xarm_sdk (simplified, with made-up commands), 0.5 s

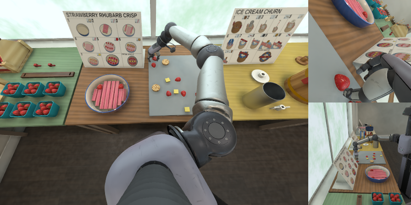R 584 -256 54, 1 0 -100, 26 97 0, 24, tips 13 14 105, 13 64 105, 6 37 63, -8 34 55. Base. Head -26 67. Camera 104 -28 580, 35 -17 -92, -44 -90 0
arm.set_servo_cartesian([583.9, -256.4, 53.9, 179.9, 0.3, 165.2])
arm.set_gripper_position(248)
arm.move_thumb(13.1, 14.2, 104.8)
arm.move_index(12.6, 63.7, 105.4)
arm.move_middle(5.6, 36.9, 62.6)
arm.move_ring(-8.4, 33.7, 55.1)
base.move(0.0, 0.0, 0.0)
head.move(-26.0, 67.0)

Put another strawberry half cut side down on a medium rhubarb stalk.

arm.set_servo_cartesian([582.6, -255.8, 26.7, 180.3, -0.2, 165.1])
arm.set_gripper_position(316)
arm.move_thumb(13.1, 10.2, 104.7)
arm.move_index(12.6, 68.7, 105.4)
arm.move_middle(5.6, 36.9, 61.8)
arm.move_ring(-8.4, 33.7, 55.2)
base.move(-0.1, -0.1, 0.0)
head.move(-26.0, 66.8)
